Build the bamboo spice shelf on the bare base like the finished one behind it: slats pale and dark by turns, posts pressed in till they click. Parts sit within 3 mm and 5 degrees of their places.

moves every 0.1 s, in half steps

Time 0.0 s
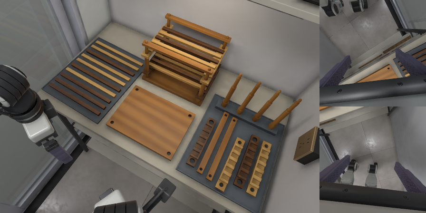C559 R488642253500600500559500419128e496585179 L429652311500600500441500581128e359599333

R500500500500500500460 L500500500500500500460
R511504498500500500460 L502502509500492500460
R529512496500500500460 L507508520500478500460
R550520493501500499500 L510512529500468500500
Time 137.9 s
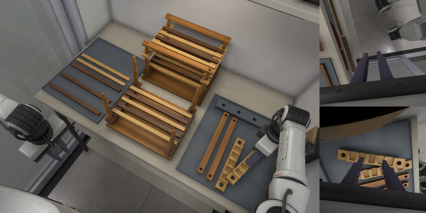C559 R590695313498599490424492435053e555614256 L420689313500600500449500414024e352600336

R500542497
R501538499
R501530501
R500522500
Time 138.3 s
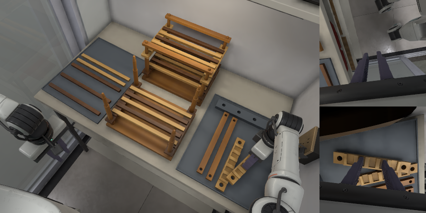C559 R590702313498599489424492436053e555617257 L420689313500600500449500414024e352600336

R500512500
hold
R500502500
R500502500499500499460
R500502500499500499460
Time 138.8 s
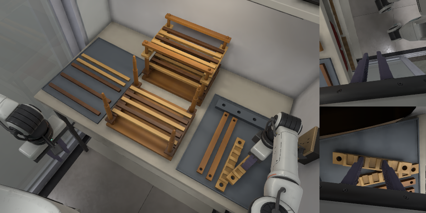C559 R590703313498599489424492436053e555618257 L420689313500600500449500414024e352600336

R500502500500500500460
hold
hold
R500502500500500500490
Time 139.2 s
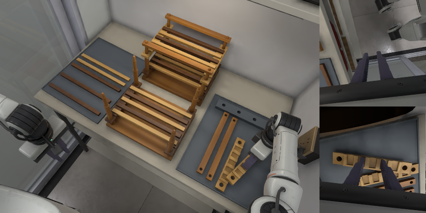C559 R590703313498599489424492436046e555618257 L420689313500600500449500414024e352600336

R500502500500500500490
R500502500500500500490
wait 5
R500484500
R499466501500502500500e500480497
R488460505500514500500
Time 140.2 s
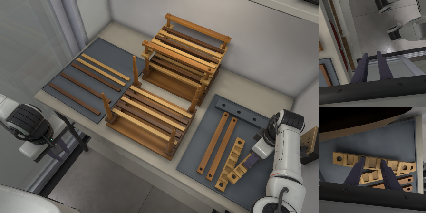C559 R590700313498599489424492436046e555616257 L420689313500600500449500414024e352600336

R475464509500526500500
R470472511501534499500
R465474512501536499500
R464472511500536500500
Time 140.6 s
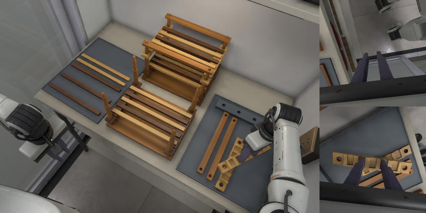C559 R583692316496600491409493459046e555613254 L420689313500600500449500414024e352600336

R464472511500536500500
R465472509500538500500
R467470508500538500500
R468468507500536500500
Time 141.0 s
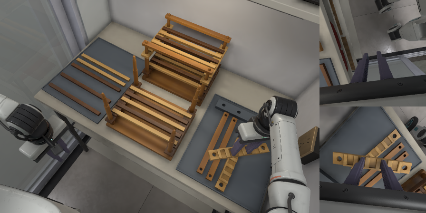C559 R575686318495600492401493486046e556611252 L420689313500600500449500414024e352600336

R468468507500536500500
R468468507501536499500
R468468507500536500500
R470468505500538500500
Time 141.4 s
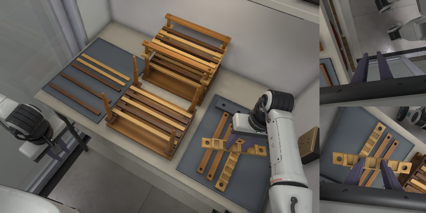C559 R568679319493600495401494514046e556609250 L420689313500600500449500414024e352600336

R470468505499538499500
R473466506499536499500
R471466507500536500500
R470466505500536500500e497482494
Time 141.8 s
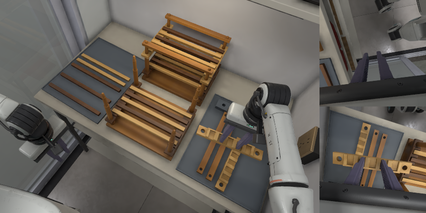C559 R562671320493600496409495541046e556608249 L420689313500600500449500414024e352600336

R473466506500538500500e497482497
R471464507499538499500
R471466507499536499500
R471466507500536500500
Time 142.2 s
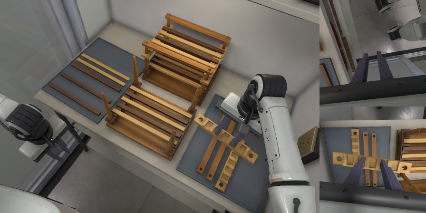C559 R556665322493600498422496563046e555604249 L420689313500600500449500414024e352600336

R471466507500536500500
R473466508499536499500
R473468508499536499500
R471468510500536500500
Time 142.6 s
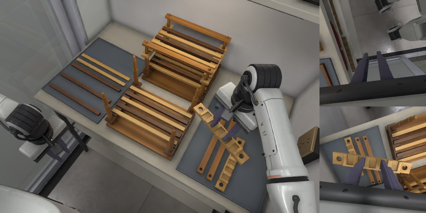C559 R549656324494600500445497584046e555602250 L420689313500600500449500414024e352600336

R470468511499538501500
R471468513497538500500
R472470514499536499500
R471470515500536500500
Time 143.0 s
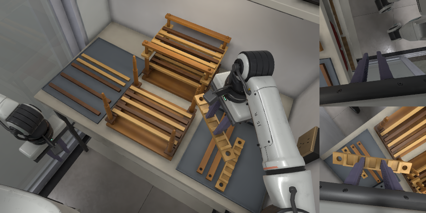C559 R543649327494600500471498596046e553598253 L420689313500600500449500414024e352600336

R469472517500536500500
R469476520500536500500e488474519
R469478522499538499500
R468480524499538501500
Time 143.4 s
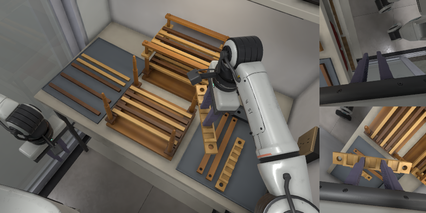C559 R536644331495600501499499600046e550593257 L420689313500600500449500414024e352600336

R467486527499536501500
R467490529500536500500
R469494531500536500500
R469502531500536500500
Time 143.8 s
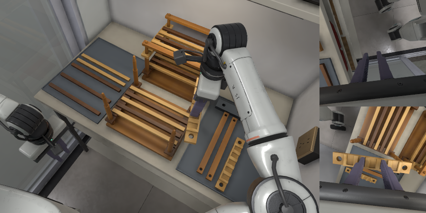C559 R530642337495600502524499597046e547590263 L420689313500600500449500414024e352600336

R471508531500536500500
R477512526499532501500
R486514518499524501500
R494510508500512500500
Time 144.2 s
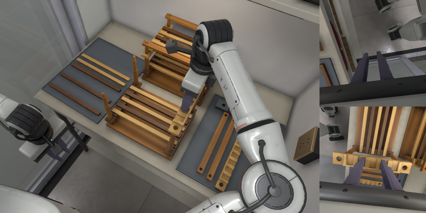C559 R524645343495600502547500588046e544589268 L420689313500600500449500414024e352600336

hold
hold
R500498500500500500500
R501502501
R501516501500502500500
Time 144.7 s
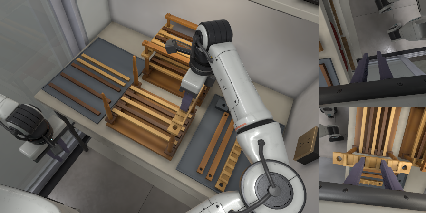C559 R524645343495600502547500588046e544589268 L420689313500600500449500414024e352600336

R503530500
R503534500
R501532501
R500522500
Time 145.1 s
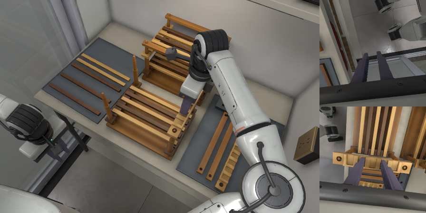C559 R525652343495600502548500588046e545591268 L420689313500600500449500414024e352600336

R500510497
R500504497
R503502500
R503502503
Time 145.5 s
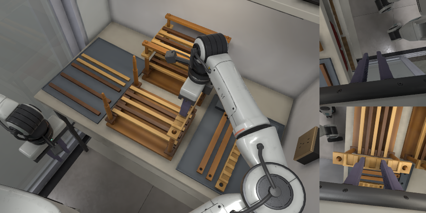C559 R525654343495600503548500588046e546592268 L420689313500600500449500414024e352600336

R501502504
R499502501
R496504501
R497504500
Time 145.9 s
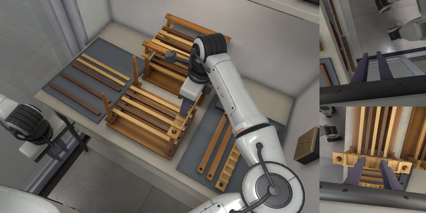C559 R525654343496600503548500588046e545592268 L420689313500600500449500414024e352600336

R500502497
R500502497
R503504500
R501504501
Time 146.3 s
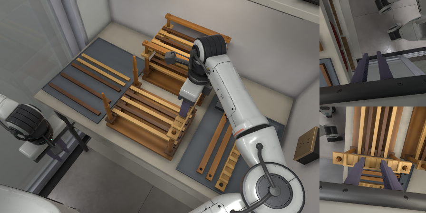C559 R525655343495600503548500588046e546593268 L420689313500600500449500414024e352600336

hold
hold
R500520500e500500500
R500542500
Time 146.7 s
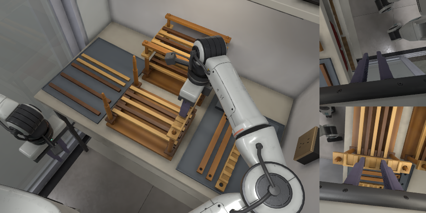C559 R525656343495600503548500588046e546593268 L420689313500600500449500414024e352600336

R500546500
R500542500
R500530500
R500520500
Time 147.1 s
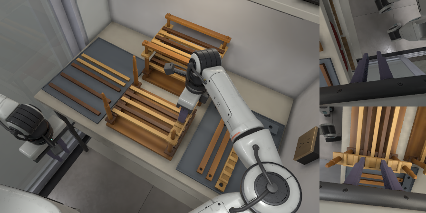C559 R525665343495600502548500588046e547596269 L420689313500600500449500414024e352600336

R500510500
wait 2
R500502500500500500510
R500500500500500500507
hold
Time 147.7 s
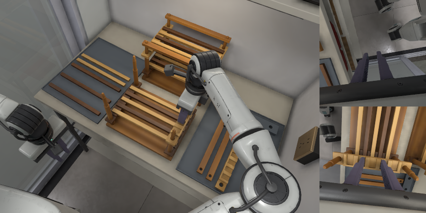C559 R525667343495600502548500588046e547596269 L420689313500600500449500414024e352600336

hold
hold
hold
hold
hold
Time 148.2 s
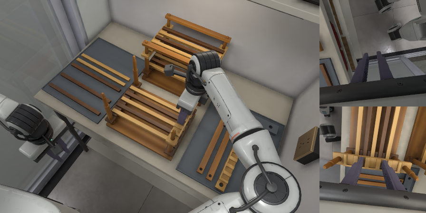C559 R525667343495600502548500588053e547596269 L420689313500600500449500414024e352600336

R500478500
R504460496
R534472481500502497500
R566498465499502496500
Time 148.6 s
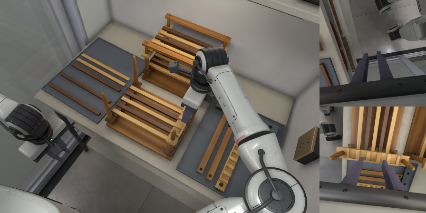C559 R530662340497600502549500587053e548595266 L420689313500600500449500414024e352600336

R580526458496500496500
R582546456496500496500
R579558459497502494500e519522461
R574564460497502494500
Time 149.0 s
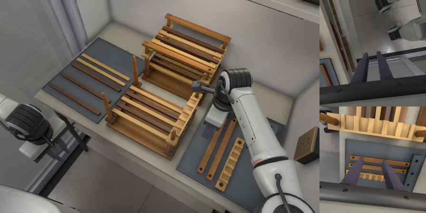C559 R548672331500600500549500587053e553600257 L420689313500600500449500414024e352600336

R571566463497502494500
R570568461497502494500e516542470
R569568457497502494500
R568566455
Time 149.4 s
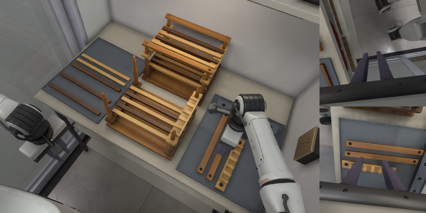C559 R563687322503600498550500586053e556608250 L420689313500600500449500414024e352600336

R565562458499500496500
R556556461497500494500
R541542471
R526528482499502499500e503520492
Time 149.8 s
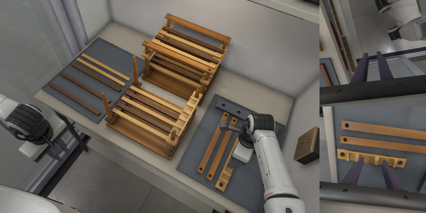C559 R574698314506600497551500586053e557613245 L420689313500600500449500414024e352600336

R512514492e502514496
Re500504497
R499498501
hold
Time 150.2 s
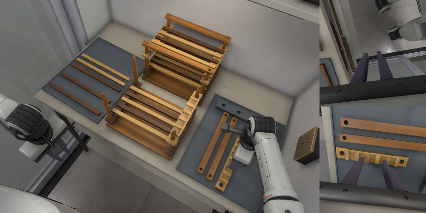C559 R575699314506600496551500586053e557615244 L420689313500600500449500414024e352600336

R500502500
R499514499
R497528500
R497530500
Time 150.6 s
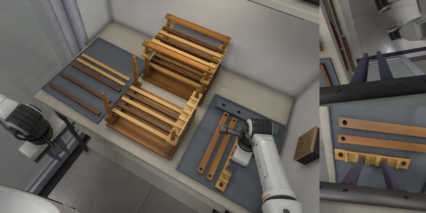C559 R574703313506600496551500586053e557615245 L420689313500600500449500414024e352600336

R497524500
R500514500
R500504500
hold
R500500500500500500460
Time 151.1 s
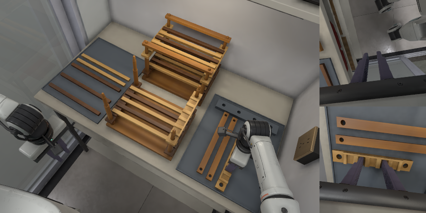C559 R574706313506600496551500586053e557616245 L420689313500600500449500414024e352600336

R500500500500500500460
R500500500500500500460
R500500500500500500460
R500500500500500500490
R500500500500500500490
R500500500500500500490
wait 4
R500482500
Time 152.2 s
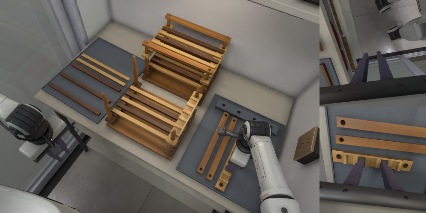C559 R574706313506600496551500586046e557616245 L420689313500600500449500414024e352600336

R499462501
R490446509
R479438519
R467428529499498499500
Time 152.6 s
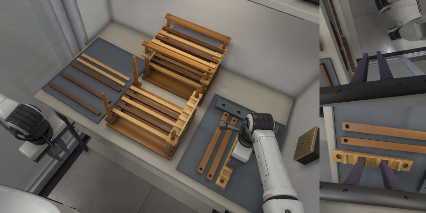C559 R572695315506600497551500586046e557614244 L420689313500600500449500414024e352600336

R458418537e493468528
R454414541
R454414541
R451416541
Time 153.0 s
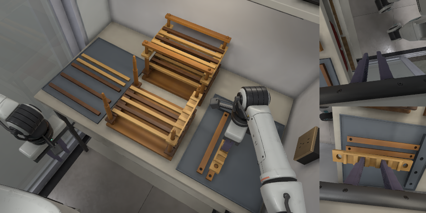C559 R563679323507600496550500586046e555607251 L420689313500600500449500414024e352600336

R448416541
R447420542
R442422544501498501500
R438426545e471458548
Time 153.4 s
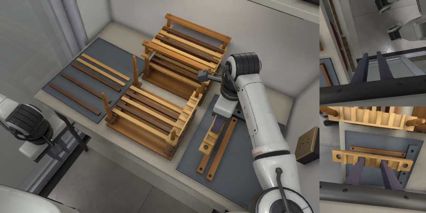C559 R550658333506600496550500587046e551600261 L420689313500600500449500414024e352600336

R435430545e465454550
R428438546
R422446545
R417456545500498500500
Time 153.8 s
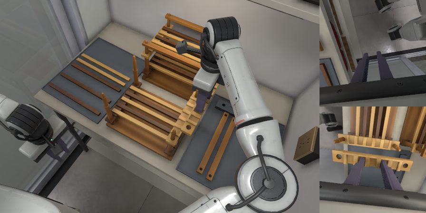C559 R534644343506600497550500587046e542591273 L420689313500600500449500414024e352600336

R411466545
R407478546
R404488546
R406498544
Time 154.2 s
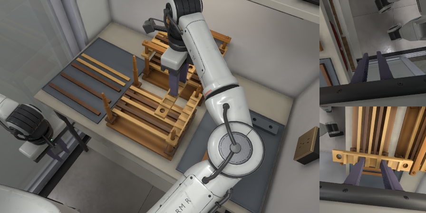C559 R514639353506600496549500587046e530587285 L420689313500600500449500414024e352600336

R404502543
R404506543
R404510543
R404512543500498500500
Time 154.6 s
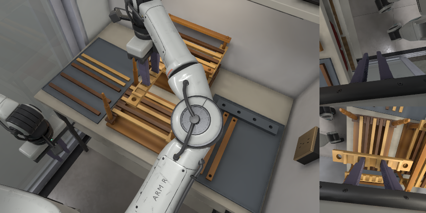C559 R493640363506600496549500587046e515587297 L420689313500600500449500414024e352600336

R404514543
R410516540
R419516535
R441514527
